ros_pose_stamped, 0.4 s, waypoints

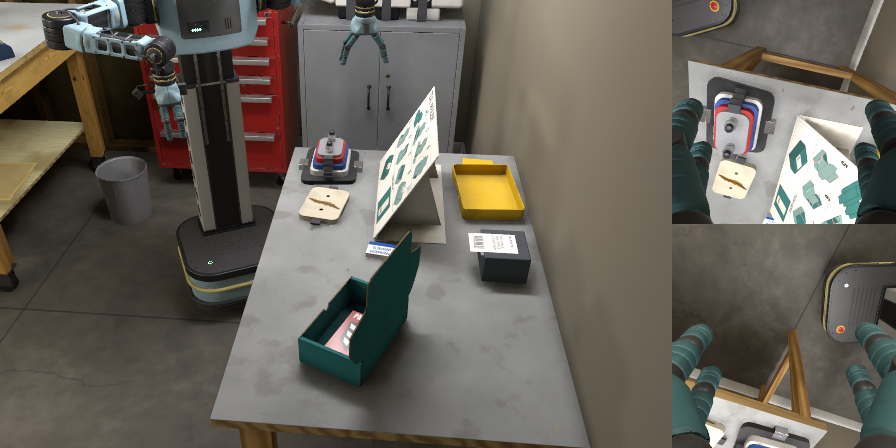R 453 -200 1002, 0 0 -100, -100 2 0, 102, tips 18 -59 131, 19 59 131, -19 59 132, -19 -59 131. L 399 409 1100, 0 0 -100, 25 97 0, 112, tips 19 66 131, 19 -66 131, -19 -66 131, -19 66 131. Base. Camera 2172 -339 1826, -77 28 -58, 35 94 -1
right_pose: {position: {x: 0.4525, y: -0.2003, z: 1.0015}, orientation: {x: -0.700, y: 0.714, z: 0.002, w: 0.001}}
right_gripper: {position: 0.1024}
right_thumb: {thumb_x: 0.0183, thumb_y: -0.0594, thumb_z: 0.1313}
right_index: {index_x: 0.0186, index_y: 0.0592, index_z: 0.1310}
right_middle: {middle_x: -0.0186, middle_y: 0.0588, middle_z: 0.1316}
right_ring: {ring_x: -0.0186, ring_y: -0.0592, ring_z: 0.1312}
left_pose: {position: {x: 0.3987, y: 0.4093, z: 1.1002}, orientation: {x: -0.125, y: -0.992, z: -0.001, w: 0.002}}
left_gripper: {position: 0.1117}
left_thumb: {thumb_x: 0.0188, thumb_y: 0.0662, thumb_z: 0.1309}
left_index: {index_x: 0.0186, index_y: -0.0662, index_z: 0.1312}
left_middle: {middle_x: -0.0186, middle_y: -0.0664, middle_z: 0.1308}
left_ring: {ring_x: -0.0186, ring_y: 0.0659, ring_z: 0.1310}
base: {forward: 0.0000, left: 0.0000, turn_left: 0.000}

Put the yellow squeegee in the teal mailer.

right_pose: {position: {x: 0.4528, y: -0.1978, z: 1.0019}, orientation: {x: -0.699, y: 0.715, z: 0.001, w: -0.001}}
right_gripper: {position: 0.1022}
right_thumb: {thumb_x: 0.0183, thumb_y: -0.0595, thumb_z: 0.1313}
right_index: {index_x: 0.0186, index_y: 0.0589, index_z: 0.1311}
right_middle: {middle_x: -0.0186, middle_y: 0.0587, middle_z: 0.1316}
right_ring: {ring_x: -0.0186, ring_y: -0.0596, ring_z: 0.1311}
left_pose: {position: {x: 0.3990, y: 0.4121, z: 1.0990}, orientation: {x: -0.124, y: -0.992, z: 0.001, w: 0.002}}
left_thumb: {thumb_x: 0.0187, thumb_y: 0.0663, thumb_z: 0.1304}
left_index: {index_x: 0.0186, index_y: -0.0657, index_z: 0.1310}
left_middle: {middle_x: -0.0186, middle_y: -0.0663, middle_z: 0.1309}
left_ring: {ring_x: -0.0186, ring_y: 0.0658, ring_z: 0.1311}
base: {forward: 0.0021, left: 0.0852, turn_left: -0.067}
